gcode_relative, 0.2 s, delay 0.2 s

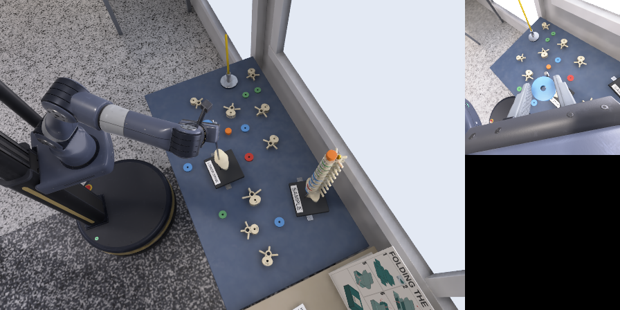R 564 -237 458, 34 58 -74, 86 -50 0, 40. Base. Camera 495 -739 1287, 12 41 -91, 94 -34 -3

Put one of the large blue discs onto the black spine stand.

G91 G1 X3.7 Y4.1 Z-2.1 A0.0 B0.0 C0.0 S30.0
